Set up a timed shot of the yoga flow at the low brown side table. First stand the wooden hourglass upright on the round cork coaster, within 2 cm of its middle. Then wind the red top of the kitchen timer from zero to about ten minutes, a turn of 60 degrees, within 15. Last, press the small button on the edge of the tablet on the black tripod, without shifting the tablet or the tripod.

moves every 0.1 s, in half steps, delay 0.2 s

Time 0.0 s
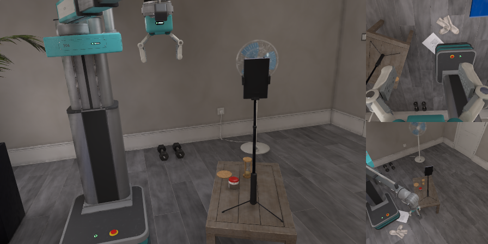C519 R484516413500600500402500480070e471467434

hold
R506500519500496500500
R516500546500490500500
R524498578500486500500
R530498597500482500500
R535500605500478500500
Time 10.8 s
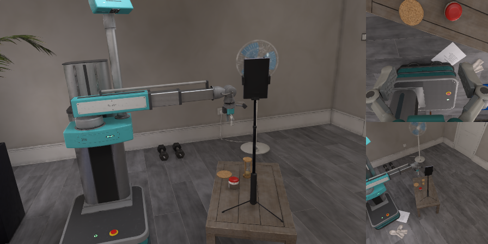C519 R559634635500600500518500402070e534583630

R498556498e500544500
R498558498e500544500
R500558500e502544500
R502558500e502544500
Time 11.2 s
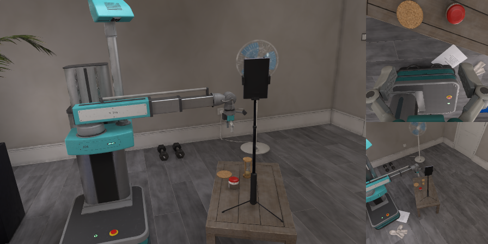C519 R559644635500600500518500402070e534593630

R500558500e502544500
R500556500e500544500
R500556500e502544500
R500556500e502544500
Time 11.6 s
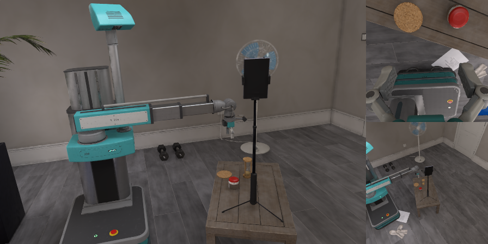C519 R559652635500600500518500402070e534603630

R500556500e500544500
R500556500e502544500
R500556500e502544500
R500556500e500544500
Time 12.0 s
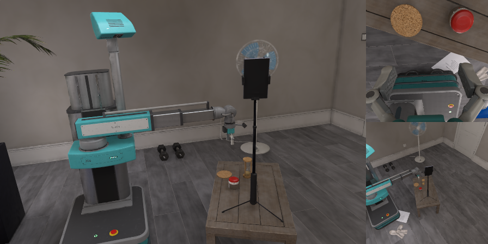C519 R559664635500600500518500402070e534613630

R500558500e502544500
R500558500e500544500
R500558500e500544500
R500558500e500544500
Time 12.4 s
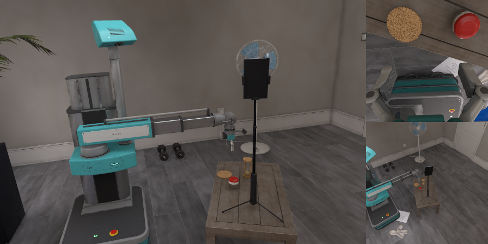C519 R559674635500600500518500402070e534623630

R500558500e500544500
R500558500e500544500
R500556500e500544500
R500556500e500544500
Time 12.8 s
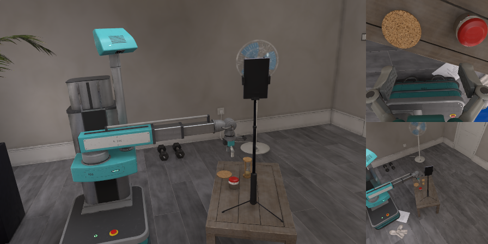C519 R559684635500600500518500402070e534633630

R500554500e500544500
R500550500e500544500
R500544500e500544500
R500534500e500534500
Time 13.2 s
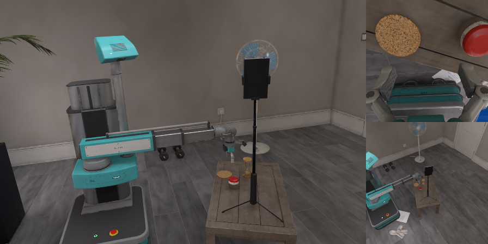C519 R559694635500600500518500402070e534643630

R498520500e500520500
R498508500e500510500
R500502500
hold
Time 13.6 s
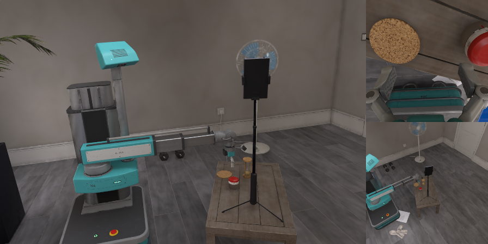C519 R559700635500600500518500402070e534651630

hold
R528500506
R559500512500498502500
R585502517
R592500520500496500500
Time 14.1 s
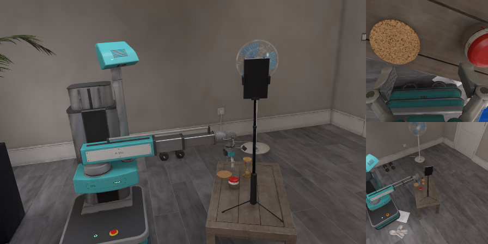C519 R561700635500600500518500402070e536651631

R584500519
R567500515
R547500510
R531500506
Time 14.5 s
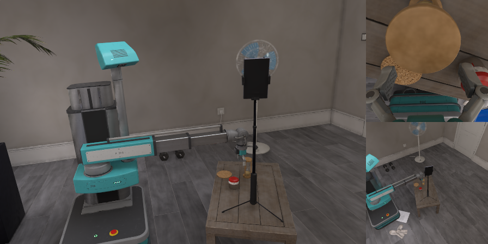C519 R579700639499600500520500402070e555651635

R514498502
R504498501
hold
hold
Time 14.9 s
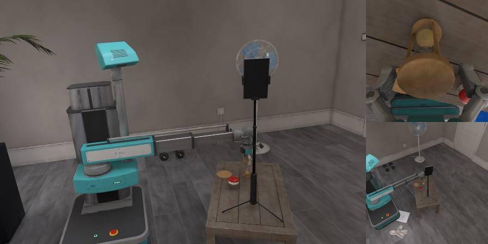C519 R587700640500600500520500402070e562651636

R500500500500500500460
R500500500500500500460
R500500500500500500460
R500500500500500500460
R500500500500500500460
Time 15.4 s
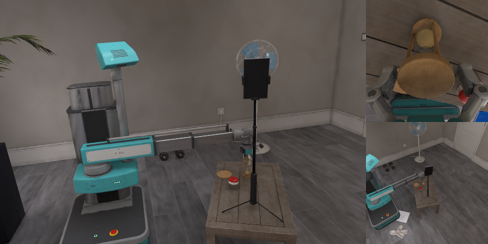C519 R587700640500600500520500402065e562651636

R500500500500500500490
R500500500500500500490
R500500500500500500490
hold
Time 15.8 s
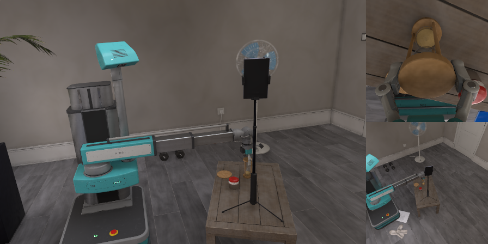C519 R587700640500600500520500402054e562651636

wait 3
R500496500
R500482500e500482498
R500466500e500468498
R500460500e500460500
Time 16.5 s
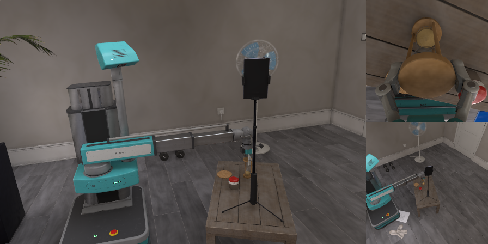C519 R587700640500600500521500402054e562651636

R500466500e500466500
R500482500e500482500
hold
hold
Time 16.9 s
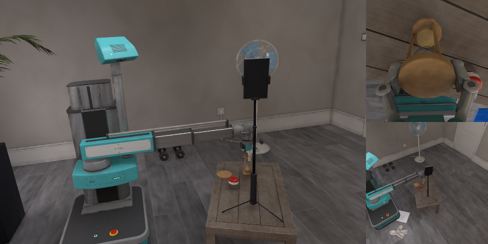C519 R587693640500600500520500402054e562644636

R473500505500492500500
R446498511500482500500
R423498518500474500500
R413500521500470500500
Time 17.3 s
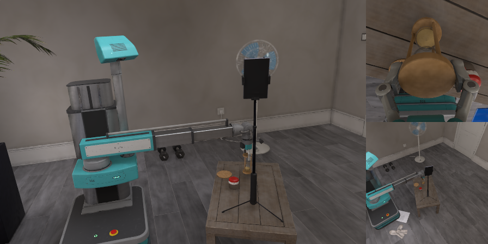C519 R585692641500600500523500403054e560643637

R406500522500468500500
R411500521500470500500
R423500520500474500500
R439500516500480500500
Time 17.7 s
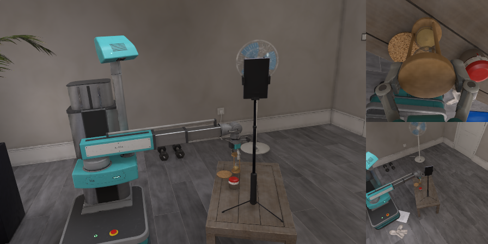C519 R567692645500600500543500410054e542643640

R458500511500486502500
R473500507500490502500
R488500502
hold
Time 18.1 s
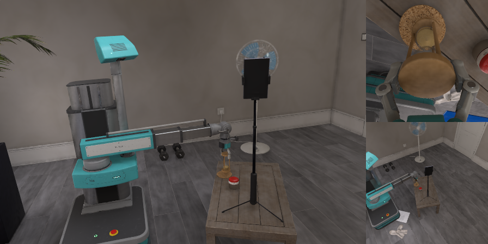C519 R553692649500600500557500418054e529643643

R500500500
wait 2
R500510500e498510498
R500524500e498526498
R500534500e498534498
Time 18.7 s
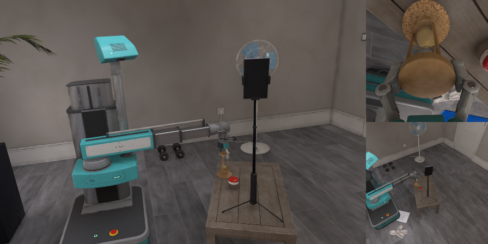C519 R551692649500600500558500419054e527643643

R500530500e498532498
R500518500e498518500
hold
hold
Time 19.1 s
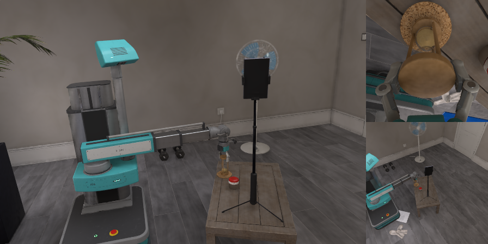C519 R551697649500600500558500419054e527649643

hold
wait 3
R500500500500500500511
hold
R500500500
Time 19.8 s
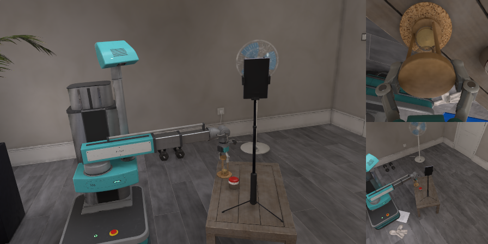C519 R551699649500600500558500419054e527650643

hold
R500500500500500500506
R485500490
R463500473
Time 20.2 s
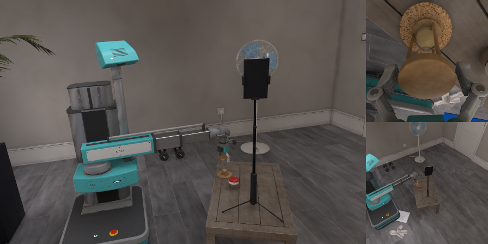C519 R551699649500600500558500419065e527650643

R454500452502500500500
R460500432
R490500420
R529500417
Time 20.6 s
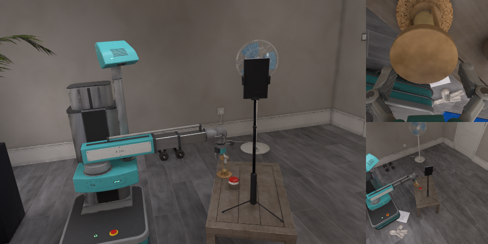C519 R545699644500600500558500419070e521650638

R555500414
R563500417
R558500427
R546500439
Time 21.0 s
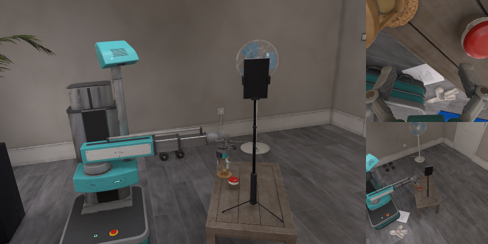C519 R549699626500600501558501419070e524650622

R532500456
R522500471
R514500484
hold
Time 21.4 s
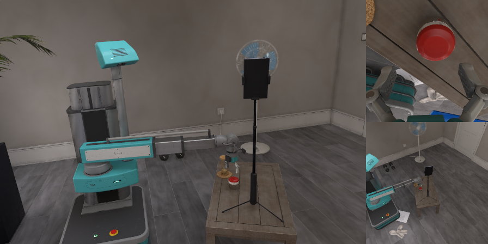C519 R558699613500600501558501419070e534650611

hold
hold
R500506500
R500518500e498520500
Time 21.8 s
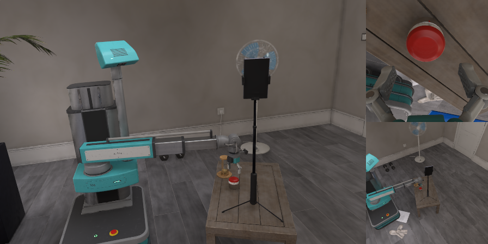C519 R561699610500600500558501419070e536650609

R500536500e498534500
R500548500e498542500
R500556500e498546500
R500556500e498544500
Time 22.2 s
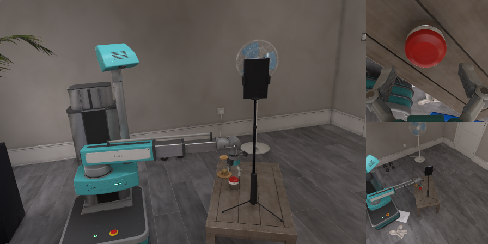C519 R561704610500600500558500419070e536654609

R500552500e498544500
R500538500e498538500
hold
hold
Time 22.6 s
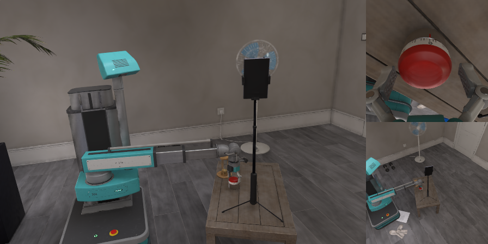C519 R561713610500600500558500419070e536664609

R500498500
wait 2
R500500500500500500460
R500500500500500500460
R500500500500500500460
